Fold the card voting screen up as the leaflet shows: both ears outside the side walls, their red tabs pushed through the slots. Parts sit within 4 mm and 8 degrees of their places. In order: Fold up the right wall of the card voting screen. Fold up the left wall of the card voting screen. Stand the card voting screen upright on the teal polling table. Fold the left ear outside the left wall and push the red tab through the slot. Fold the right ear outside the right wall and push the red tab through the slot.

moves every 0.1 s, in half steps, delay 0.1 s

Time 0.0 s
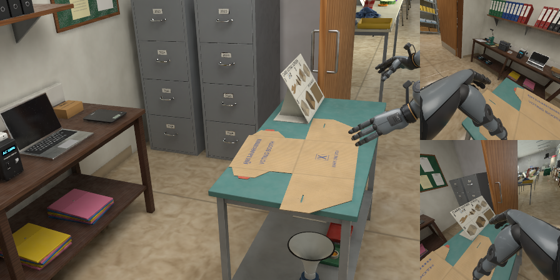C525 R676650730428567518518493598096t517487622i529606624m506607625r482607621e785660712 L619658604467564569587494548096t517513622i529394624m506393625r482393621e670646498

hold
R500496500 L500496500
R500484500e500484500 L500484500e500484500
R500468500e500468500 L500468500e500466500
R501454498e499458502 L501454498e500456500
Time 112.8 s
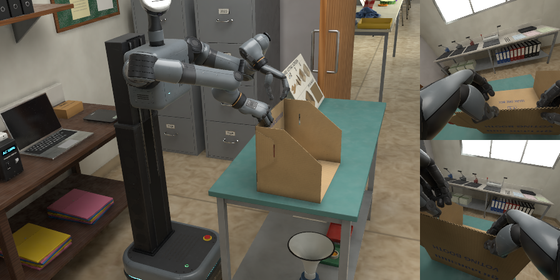C525 R539668657531588537586491449000t517539623i524552625m506552624r487553621e436592607 L556651687498594465400500505023t517474623i525434624m506434625r486433621e533648785

L522496529504466512500e519442510
L522496529504464512500e518442509
L522498529507464512500e516442508
L521500526507466512500e513446506
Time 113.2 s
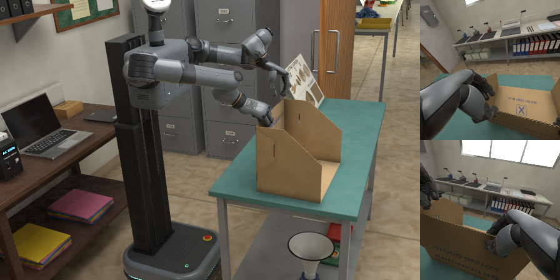C525 R539668657531588537586491449000t517539623i524552625m506552624r487553621e436592607 L559650694499594467403491478023t517473623i525434624m506434625r486433621e537636787

L521502526504466512500e509450504
L521504526504466512500e508450503
L521504526504464512500e506452502
L524504525504464512500e504452501
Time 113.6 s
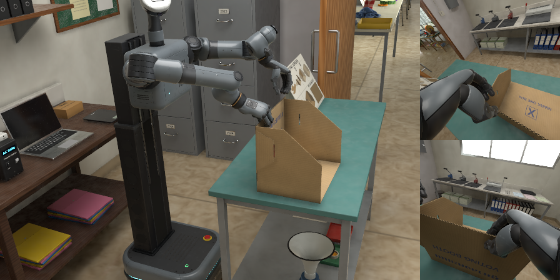C525 R539668657531588537586491449000t517539623i524552625m506552624r487553621e436593607 L562650699499595469411485456023t517473623i525434624m506434625r486433621e538628788

L522508524504466512500e503456499
L521508526504466512500e502460501
Re509506501 L521510526504464512500e501462498
L522510524504464512500e501464496
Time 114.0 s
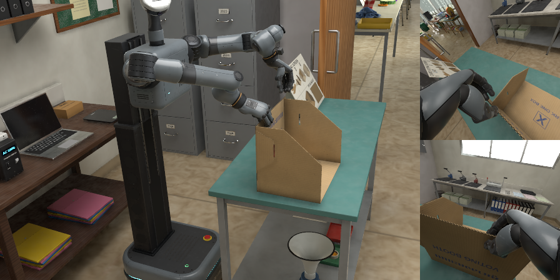C525 R539668657531588537586491449000t517539623i524552625m506552624r487553621e437592608 L566651706499596471430479432023t517473623i525434624m506434625r486433621e539616788

L521510523504466512500e499468497
L520510525504466512500e498468499
L520514525504464512500e498466496
L520514525504464512500e498468496
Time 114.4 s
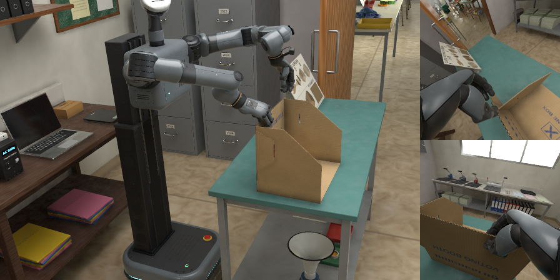C525 R539668657531588537586491449000t517539623i524552625m506552624r487553621e437592608 L569653711498596473449476417023t517473623i525434624m506434625r486433621e539611788

L518514524504466512500e497470498
L517514525505466511500e497474498
L515516524505464511500e497476493
L515518524504464512500e497476493
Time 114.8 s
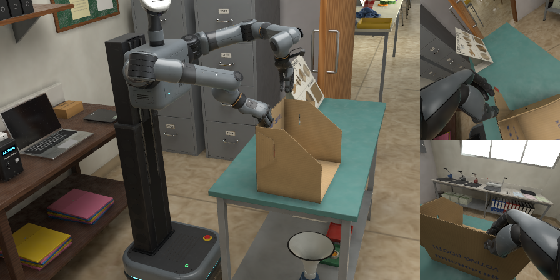C525 R539668657531588537586491449000t517539623i524552625m506552624r487553621e437592608 L572655718497597475479475406023t517473623i525434624m506434625r486433621e538603787

L513518523504466512500e497478493
L512518525504466512500e497480493
L512520525504466512500e498488496
L512520525504464512500e499498497
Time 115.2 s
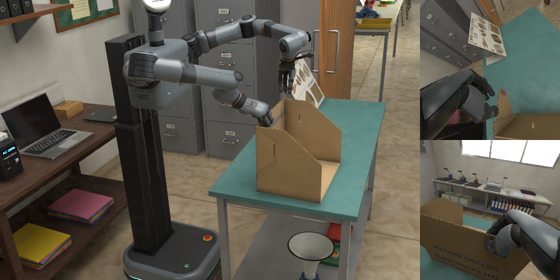C525 R539668657531588537586491449000t517539623i524552625m506552624r487553621e437592608 L574659724495597476506477403023t517473623i525434624m506434625r486433621e537599786

L511522524504464512500e500502500
L511522524504466512500e500502500
L511522524504466512500e501508503
L511522524502466511500e502514504
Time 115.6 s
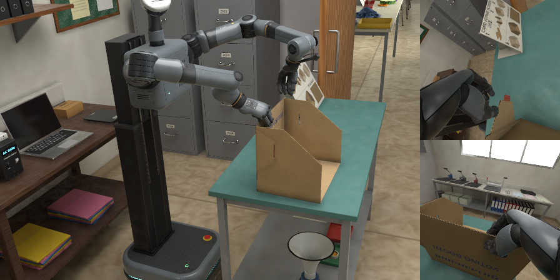C525 R539668657531588537586491449000t517539623i524552625m506552624r487553621e437592608 L575662729493597477530480407023t517473623i525434624m506434625r486433621e537599785

L508518517502476508500
L506510506502490504500
hold
hold
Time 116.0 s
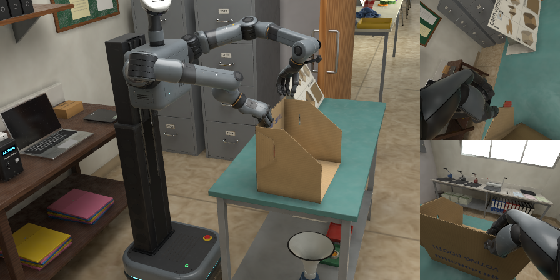C525 R539668657531588537586491449000t517539623i524552625m506552624r487553621e436592608 L575665732492597477544483412023t517473623i525434624m506434625r486433621e538602786

hold
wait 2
L507506497
hold
hold
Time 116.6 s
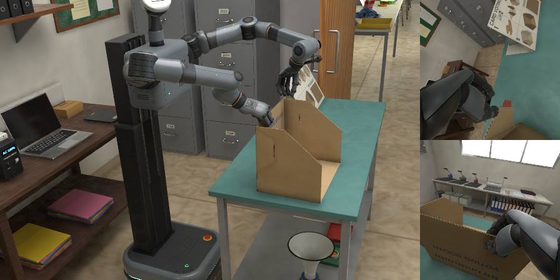C525 R539668657531588537586491449000t517539623i524552625m506552624r487553621e436592608 L576665732492597477544483412023t517473623i525434624m506434625r486433621e538602786

hold
L507548490500498500500
L507590483500500500500t500498500i500501500m500501499r500502500
L504586483499512502500t500496499m500502499
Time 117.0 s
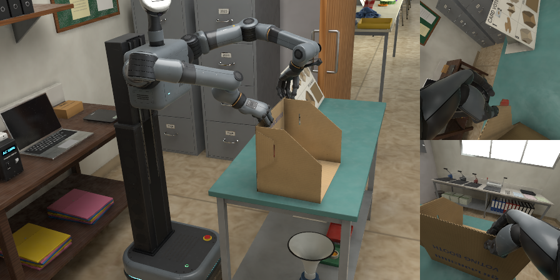C525 R539668657531588537586491449000t517539623i524552625m506552624r487553621e437592608 L576674730492597477544483412022t517473623i525434624m506434625r486433621e539606784

L502552487499526502500t500499500m500503500r500503500
L502524494500534500500t500499500m500500501r500503500
L503508499500536500500t501491498i500505499m500502499r500504500
L507502500500538500500t502479494i499512497m500505498r500504500
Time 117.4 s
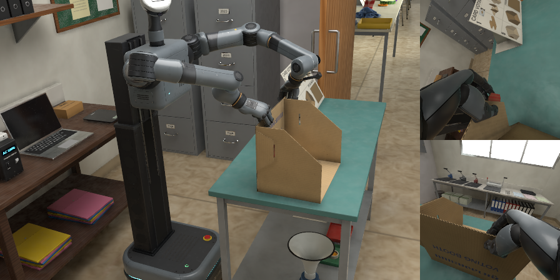C525 R539668657531588537586491449000t517539623i524552625m506552624r487553621e436592608 L575681729487597479523482404018t517470623i525435624m506436625r486437621e539608782

L511502498500538500500t503470488i499517494m500508496
L511500498502538501500t502473488i499516494m500507497
L509500497502536501500t502477488i499515494m500505498
L509500497501534498500t502481490
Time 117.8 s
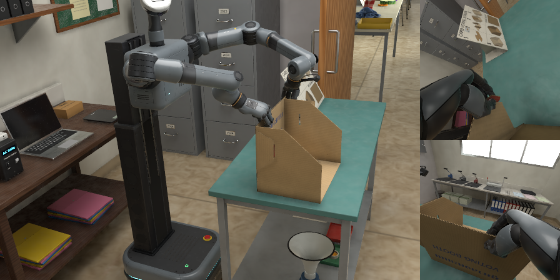C525 R539668657531588537586491449000t517539623i524552625m506552624r487553621e436592608 L576681728481597484496483402000t519457619i525441623m506444621r486440621e539606781

L509498494500530500500t502479490i499517494m500504500r500503500
R503524499 L504498491500512500500t501481491i499516494r500504500
L502500487500490500500t501483492i499516494r500504499
L513500494500476500500t500488495i499514495m500502500r500504499
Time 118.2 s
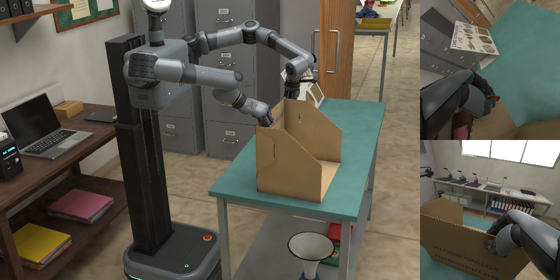C525 R539668657531588537586491449000t517539623i524552625m506552624r487553621e437592608 L577681727481597486487484402000t519454619i525440624m506446622r487443621e539606780

R504524498 L527500506499468502500t499496499i499510497m500500501
L539500516497462501500t500499500i499507498m500499501
L546502528500460500500t500500501i500504499m500497501
L536504540501462498500t502498499i500499500m500497501
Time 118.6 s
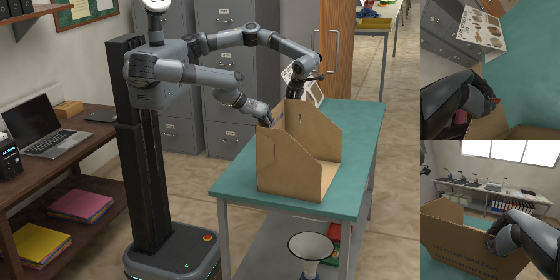C525 R540668657531588537586491449000t517539623i524552625m506552624r487553621e437592608 L583680730485597481513483402000t517459622i524445623m506445623r487446620e540608778

L514504545500464500500t501500500i500499501m500499501r500501500
L481502540500462500500t499508502i500496502m500497501r499494500
L459502526500462500500m500497501e490492551
L467502495500462500500i500497501e497496519
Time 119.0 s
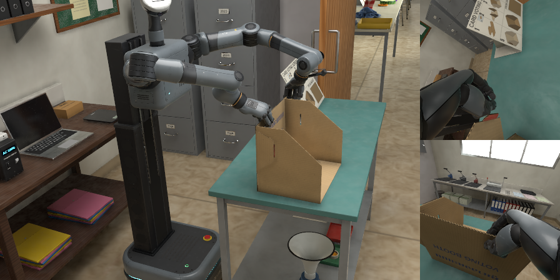C525 R540668657531588537586491449000t517539623i524552625m506552624r487553621e437592608 L580680738491597477539482410006t517464623i525442625m506441624r486442620e538608787

R501524498 L489504466502466501500
L504504454501478503500
L506504461499488502500t500502500i500498500m500498500r500498500
L502504472t499504500
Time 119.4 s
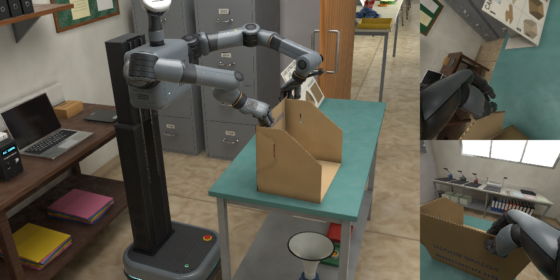C525 R540668657531588537586491449000t517539623i524552625m506552624r487553621e437592608 L579680732495597476555483419007t519463623i525440625m506440624r486440620e539610783

L494504477
L487504477t496508501
L484504473t494504502i500504500m500503500r500502500
L487504472t493503502i499506500m500505500r500504500
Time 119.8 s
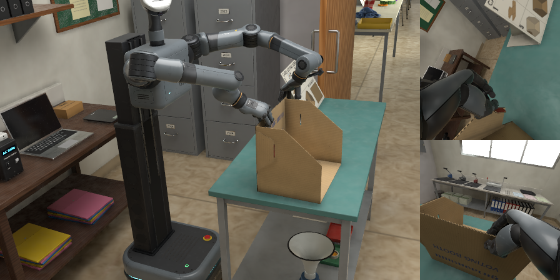C525 R540668657531588536586491449000t517539623i524552625m506552624r487553621e437592608 L577680730496597476557482419005t525460621i525439625m506439624r486438620e539610783

L490504472t492503502
Lt492505503i499506500m500505500r500504500
Lt491506503i499507499m500505500r500504500
Lt491506503m500505500r500504500
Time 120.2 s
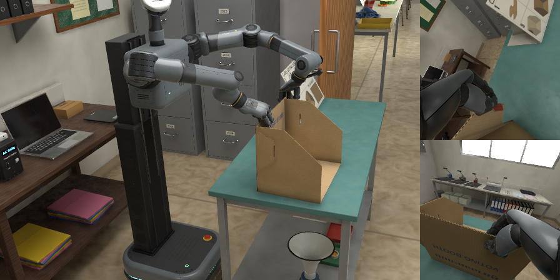C525 R540668657531588536586491449000t517539623i524552625m506552624r487553621e436592608 L577680729496597476557483419000t526454621i524442626m506444625r487443621e540610782

Lt491505503r500504500
Lm500501500r500504500
L495504482499504502500t492500500i499512496m500502499
Lt494488494i498519493m500506497
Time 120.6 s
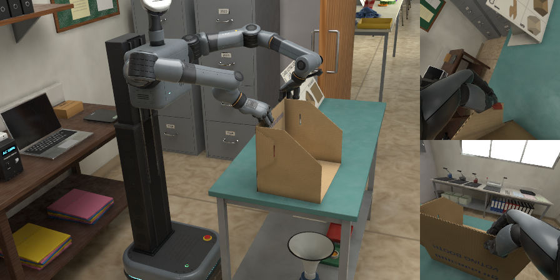C525 R540668657531588536586491449000t517539623i524552625m506552624r487553621e436592608 L577680728496597477556483419000t526452622i524442627m506448624r487448621e540610782

Lt496477486i498527488m500510495
Lt497475484i497530487m500510495r500504500
L497504483t497476485m500509495
hold
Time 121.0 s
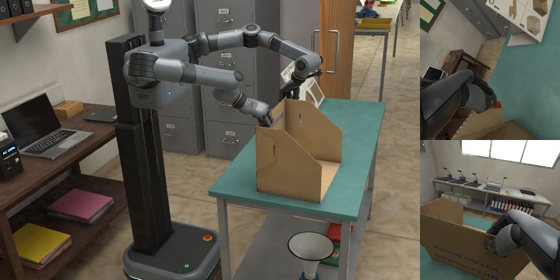C525 R540668657531588536586491449000t517539623i524552625m506552624r487553621e436592608 L576680728496597477556483419000t525450620i524442627m506451623r487451621e540610781

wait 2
Lt499477486i498527489
L499504487t497486492i498522491m500503497r500496501
L503506492t495504500i499507496m500494500r499490501
L510506499t493518503i501495498m500488501r499486500
L518504509t493518503i501492499m500487502r499488500
